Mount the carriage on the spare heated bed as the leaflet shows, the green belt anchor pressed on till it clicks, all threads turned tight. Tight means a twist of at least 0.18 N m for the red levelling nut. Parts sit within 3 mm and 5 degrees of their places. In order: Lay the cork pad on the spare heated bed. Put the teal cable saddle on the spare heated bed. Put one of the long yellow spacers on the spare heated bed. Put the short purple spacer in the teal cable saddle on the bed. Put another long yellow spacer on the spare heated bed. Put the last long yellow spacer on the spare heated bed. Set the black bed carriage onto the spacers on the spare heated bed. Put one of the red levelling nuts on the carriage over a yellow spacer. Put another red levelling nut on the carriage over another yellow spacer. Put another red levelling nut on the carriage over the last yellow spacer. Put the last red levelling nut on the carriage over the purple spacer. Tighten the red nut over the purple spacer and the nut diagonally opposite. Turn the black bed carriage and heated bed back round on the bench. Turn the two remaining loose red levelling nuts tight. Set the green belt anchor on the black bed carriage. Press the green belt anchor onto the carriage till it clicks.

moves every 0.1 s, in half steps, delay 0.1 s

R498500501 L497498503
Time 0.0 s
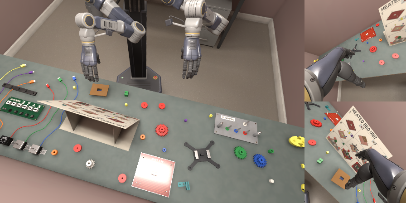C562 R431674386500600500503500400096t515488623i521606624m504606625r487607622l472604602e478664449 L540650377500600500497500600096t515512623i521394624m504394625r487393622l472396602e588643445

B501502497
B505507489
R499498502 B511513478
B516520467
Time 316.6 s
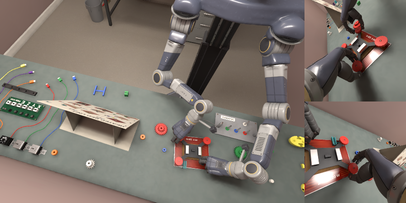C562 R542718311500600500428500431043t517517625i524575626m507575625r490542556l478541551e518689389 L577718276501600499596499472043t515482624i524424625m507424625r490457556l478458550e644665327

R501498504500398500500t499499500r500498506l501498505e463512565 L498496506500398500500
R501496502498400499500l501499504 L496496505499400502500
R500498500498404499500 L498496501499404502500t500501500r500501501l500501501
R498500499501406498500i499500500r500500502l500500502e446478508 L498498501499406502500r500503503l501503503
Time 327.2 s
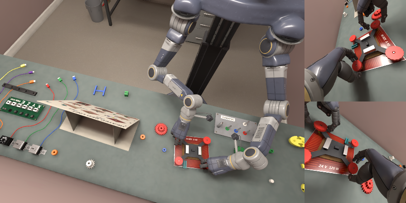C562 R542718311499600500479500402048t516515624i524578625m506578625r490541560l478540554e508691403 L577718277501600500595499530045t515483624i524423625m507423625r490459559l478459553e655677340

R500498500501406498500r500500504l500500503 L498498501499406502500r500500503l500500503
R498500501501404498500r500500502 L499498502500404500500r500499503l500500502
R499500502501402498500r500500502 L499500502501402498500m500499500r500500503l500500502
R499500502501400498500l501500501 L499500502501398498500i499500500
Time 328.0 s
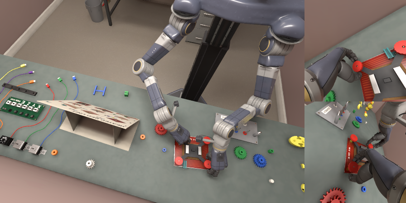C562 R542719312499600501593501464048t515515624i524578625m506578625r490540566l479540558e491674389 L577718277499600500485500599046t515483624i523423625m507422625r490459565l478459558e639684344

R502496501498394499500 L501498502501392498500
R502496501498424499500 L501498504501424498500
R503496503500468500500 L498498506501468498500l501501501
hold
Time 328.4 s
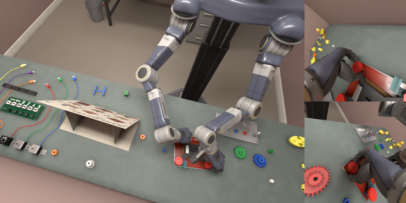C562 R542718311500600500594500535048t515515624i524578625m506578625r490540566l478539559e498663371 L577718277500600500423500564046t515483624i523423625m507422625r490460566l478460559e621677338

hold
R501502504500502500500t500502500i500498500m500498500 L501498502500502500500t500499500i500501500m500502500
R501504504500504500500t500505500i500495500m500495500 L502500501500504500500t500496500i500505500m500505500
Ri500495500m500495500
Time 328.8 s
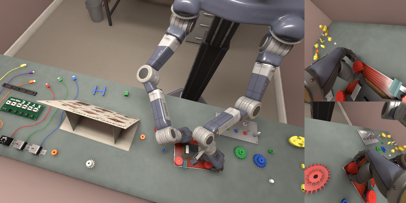C562 R542718312500600500593500538047t515516624i524577625m506578625r490540566l478539559e498662371 L577718277500600500421500562046t515483624i523423625m507422625r490460566l479461560e620676338

R501498502500502500500t500505500i500495500m500495500 L501500502500504500500t500496500i500505500m500505500
R501498502500504500500t500504500i500495500m500495500 Lt500501500i500505500m500505500
R501498502500506500500t500502499i500498499m500498499 L501498502500504500500i501500500m500502500
R500498500500512500500t500509498i499496499m500496498r500500498l501500499 L499498502500514500500t500494499i500502499m500502499l500500499
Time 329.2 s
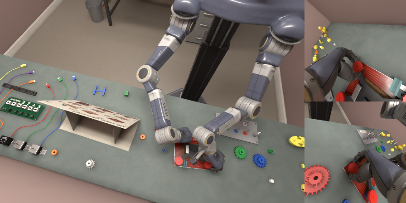C562 R542718312500600500594500535038t515520625i524572626m507573626r490540566l478539559e498663372 L577718277500600500423500564038t515481624i524428626m507428625r490460566l479461560e621676338

R498498499500526500500t501516496i499494498m499493497r500500497l501500497 L499500502500528500500t500487498i499505499m499505498r500500497l500500498
R500498500498556501500t501517497i499492499m499492498r500500497e471524546 L502500501499558502500t501485498i499507499m499506498l501500497
R502498501498582501500m500491498r500500497l501501497 L502498501500586500500t500490499i499506499m500505499r500500497
R501498502500592500500i499491499r500500497 L501498502500598500500t500488498i499507498m500506498r500500497l501499497e584528525
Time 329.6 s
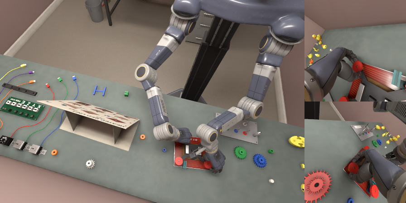C562 R542719311500600500599500512036t515521624i524572625m506573625r490540563l479539557e494666377 L577718277500600500441500581036t516479624i524428625m506429625r490460563l479461557e627680340

R501498502501594498500i499491498r500500497l500501498 L501500502500602500500t500487497i499508498m500507498r500500497
R499500502500594500500r500500497l500500498 L501500502500602500500t500485497i499509499m500508498r500500497l500500498
R501500502500594500500 L501498502500602500500t500484497i499509499m500508498r500499497l500500498e565502514
R501498502500594500500t502516496r500501497l500501498 L501498502500600500500l500500498
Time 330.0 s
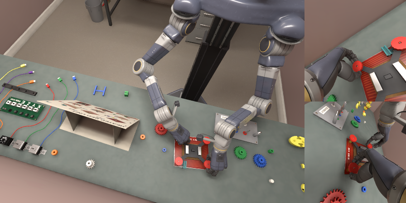C562 R542718311500600500583500445035t515521624i524571625m507572625r490540560l479540554e491677395 L577718277500600500513500599035t516479624i523428625m506429625r490460560l479460554e644685346

R499498502500592500500 L501500502501598502500i499510498r500499498l500499498
R499498502500590500500 L502500501501598502500
R499498502500590500500t503517496m499491497r500501499l500501499 L502500501500598500500r499499498l500499499
R499498502500590500500e549524487 L502500501500598500500
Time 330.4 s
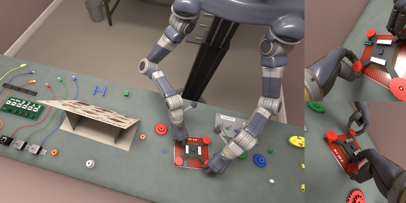C562 R542718311500600500520500402035t514521624i524571625m507572626r490541557l478541552e503689404 L577718277500600500583500556035t515479624i524428626m506429625r490459557l479460552e655679341

R499498502501590502500 L504500501502596501500
R499498502499564502500r499501499 L502498501502568501500t500485497r500498499l500499499
R499498502499528502500 L502498501502528501500
hold
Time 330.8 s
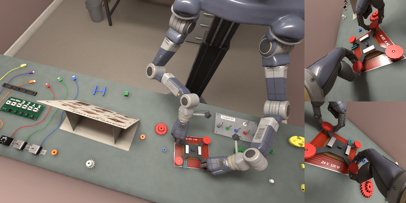C562 R543719311500600500469500405035t515521624i524571625m506572625r490542557l478542551e509691400 L577718277500600500600500503035t516479624i524428626m506429625r490458556l478459551e652672334

L501498502500500500500
Rt501514497i499493498m500493498r500501499
Rt501517496i498492498m500492497
Rt501515497m500493498
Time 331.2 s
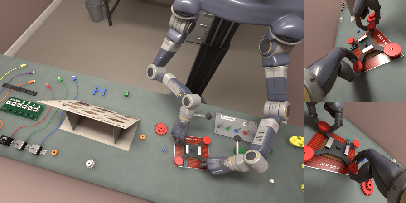C562 R543719311500600500466500406035t516521624i524571625m506572625r490543556l478542551e510691400 L577718277500600500600500501035t516479624i524428626m506429625r490457556l478458551e652672333

Rt501512498i499494499m500494498
Rt501514497i499493499m500493498
Rt501516497i499492499m500492498 Lt499485497
Rt501517496i499491498
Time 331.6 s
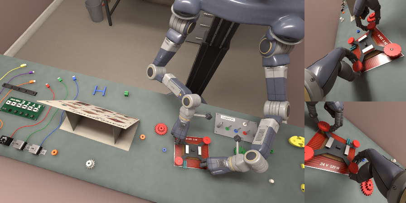C562 R543718311500600500466500406036t516521624i524571625m506572625r490543556l478542551e510691400 L577718277500600500600500501035t516479624i524428626m506429625r490457556l478458551e652672333

hold
hold
hold
hold
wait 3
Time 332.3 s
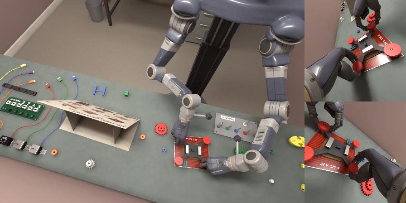C562 R542718311500600500466500406035t516521624i524571625m506572625r490543556l478542551e510691400 L577718277500600500600500501035t515479624i524428626m506429625r490457556l478458551e652672333

hold
hold
Rt500517496
hold
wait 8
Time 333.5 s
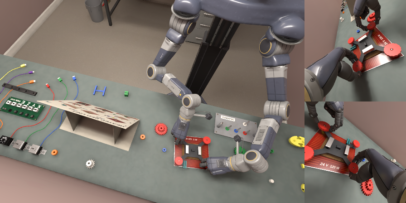C562 R542718311500600500466500406035t516521624i524571625m506572625r490543556l478542551e510691400 L577718277500600500600500501035t515479624i524428626m506429625r490457556l478458551e652672333

hold
Rt499516496
Rt499515497i499492499m500493498 Lt499486497i499509498m500507498
Rt500507499i499497499m500497499 Lt499494499i500504499m500503499
R499498502500498500500t501500500i500501500m500501500 L502498501500498500500t500501500i500499500m500499500
R498496501500490500500t500498500i500502500m500502500 L501498502500490500500t500502500i500498500m500499500
R498496501500482500500t500497500i500503500m500503500 L499498502500482500500t500503500i500498500m500498500
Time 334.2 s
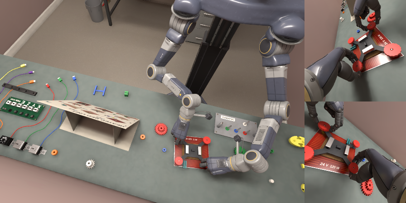C562 R542718311500600500467500406037t516520624i524572625m506573626r490543556l478542551e510691400 L577718277500600500600500502037t515479624i524427626m506427625r490457556l478458551e652672333

R500498500500454500500t500497500i500504500m500504500e473492515 L499500504501460498500t500504500i499497500m500497500
R502498501500420500500t499497500i500504500r500499502l500499501 L501500504501432498500t500504500i499496500m500496500r500501502l500501501
R499498504500402500500t499498500m500502500r500498506l501498505 L499498504500416500500i500497500r500502506l501502505
R499500504501396498500r500499504l500499503 L497496503498412501500t500501500r500501504l500501504
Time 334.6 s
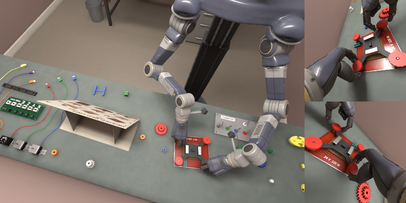C562 R542718311499600500511500401046t516516624i524577626m506577626r490542557l478541552e501687403 L577718277501600500592499540046t515484624i523423626m506423626r490457557l478459551e655678341

R499500502501394498500r501497504l501499505 L498498501498410499500r500503504l500500504e486528529
R500498500501396498500r500498504l501499504 L500500500500410500500r500502504l501501504
R500496500499428498500 L500500500500412500500
R502496501499470498500r500500502l500500502 L501500502500412500500r500500502l501501503
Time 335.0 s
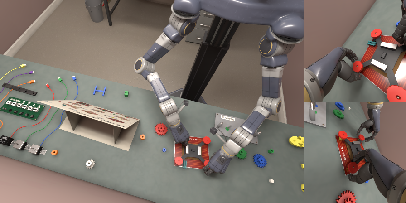C562 R542718311499600501572501431047t515516624i524577626m506578626r490539563l479540557e491678397 L577718277500600500553500585047t515484624i524422626m506422626r490460562l478460557e652683346

Rr500501502l500500501 L501498504498436499500r500500502
hold
L501500502501494498500r500499501
hold
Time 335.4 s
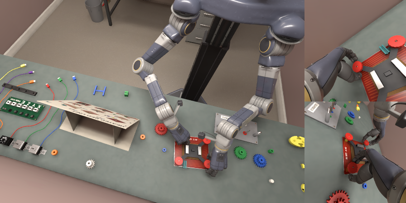C562 R542718311500600500581500441047t515516624i524577626m506578626r490540565l479539559e491676395 L577718277500600499512501599047t515484624i524422626m506422626r490460565l479461559e645685346

hold
hold
R503500503t500505500i500495500m500494500 L499498502500502500500t500495500i500506500m500505500e504494493
R505500505500502500500 L499498502500504500500
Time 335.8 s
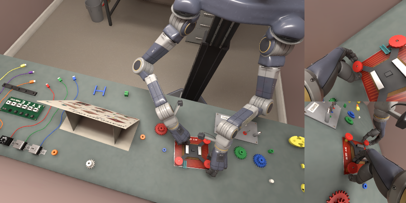C562 R542718311500600500580500441047t515516624i524577626m506578626r490540566l479539559e491676395 L577718277500600500511500599047t515484624i524422626m506422626r490460566l479461560e644685346

Rt500505500i500494500m500494500 L499500502500504500500t500495500i500506500m500506500
R501498502500504500500t500501500i500494500m500494500 L499500502t500499500i500506500m500506500
Rt500499500i500497500m500499500 L501500502500502500500i500501500m500501500
R499498502500504500500t501512498i499495499m500494498r500500499l500500499 L501500502500506500500t501488498i499506499m500505498r500500499l500500499
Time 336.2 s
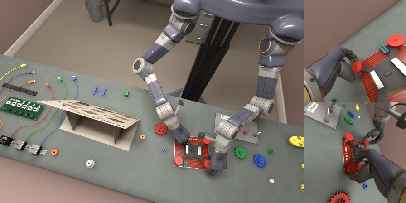C562 R543718311500600500579500439038t515519625i524571626m506572626r490540566l479539559e491677396 L576718277500600500513500599038t515481625i524428626m506428626r490460566l479461560e645684345

R499498502500514500500t502525494i499490497m500490496r500500497l500500497 L501500502500514500500t502476494i499511497m500510496r500500497l500500497
R499498502500526500500t503533490i498486496m499485494l501500497 L501498502500526500500t503468490i498516495m500514494l501500497
R499500502500552500500t503531490i498486496r500500497 L499498502500552500500m500514495r500500497
R501498502499576502500t503532490i498484496m499483494r500500497l501501498 L499498502500576500500t502469490i498517495m500515494r500500497l501499497
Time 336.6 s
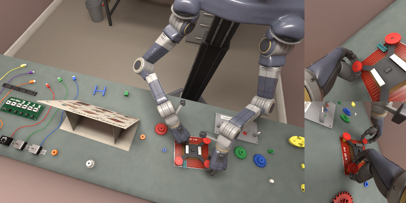C562 R543718312500600500572500431035t515521624i524570625m506571625r490540563l479539557e492678397 L577718277500600500524500597034t515479624i524429625m506429625r490460563l479461557e647684346

R501498502499586502500l500500498e537538525 L501498502500588500500i498516496m500515495e543476481
R502498501498588499500r500500497l500500498 L502498501500590500500r500500497l500500498
R500498500500588500500t504532490l500500498 L502498501502590501500r500499497l500500498
R499498502500582500500t505532490r500501497l500501498 L502498501499582502500
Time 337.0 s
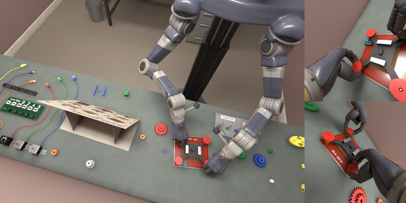C562 R543718312500600500519500402034t514521624i525569625m506571625r490540560l479540554e500687403 L576718277501600500576499565034t516478624i524430625m506429625r490460560l479460554e655680342

R499498502499552502500 L502498501499552502500
Lr499499498l500499499
Rt506532490r500501499l500501499
hold
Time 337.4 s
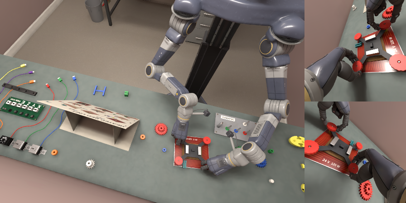C562 R543718311500600500480500402034t514521624i525569625m506571625r490541557l478541552e507690401 L577718277500600500595500530034t516478624i524429626m506429625r490459557l479460552e656675337

R499498502500504500500 L499498502500504500500t500470490i498517495r500499499l500499499
R499498502500526500500i497484495m500484494r499501499l500500499e506496485 L499498502500526500500
R499498502500544500500 L499498502500544500500
R499498502500532500500 L501498502500534500500
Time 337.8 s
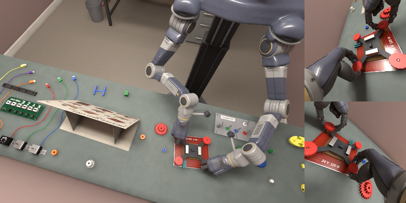C562 R543718311500600500472500404034t515521624i525570626m506571625r490542556l478542551e508690400 L577718277500600500598500522034t516478624i525429625m506429625r490458556l478458551e655674336

R499498502498512499500
hold
hold
R499498502500526500500 L501498504500526500500
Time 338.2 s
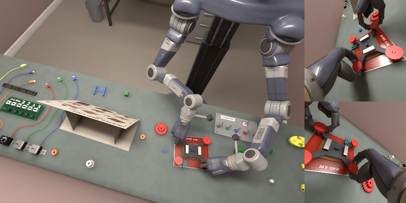C562 R543718311500600500459500409034t515521624i524569625m506571625r490542556l478542551e510690398 L577718277500600500600500507034t516478624i525429625m506429625r490458556l478458551e653672334

R499498502500546500500 L501498504500546500500
R499498502499534502500 L499498502500534500500
hold
hold
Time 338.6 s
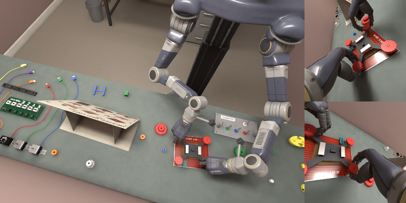C562 R543718311500600500440500420034t513521624i524569625m506571625r490542556l478542551e513689394 L577718277500600500599500486034t517478624i525429625m506429625r490458556l478458551e649668330

R499498502500526500500 L501498502498526499500
R499498502500548500500t508532490r500501500e518488457 L501498502500548500500
R499498502500536500500 L499498502500536500500t498470490r500499500
hold
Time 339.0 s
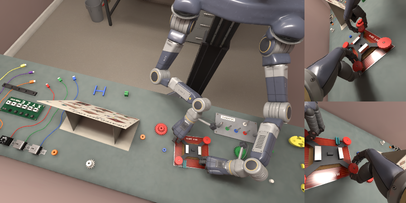C562 R543718311500600500427500432034t513521624i524569625m507571625r490542556l478542551e515688389 L577718277500600500595500468034t518478624i525429625m506429625r490458556l478458551e645665327

hold
Rt509533489
hold
R499498502500512500500 L501498502500514500500t496470490
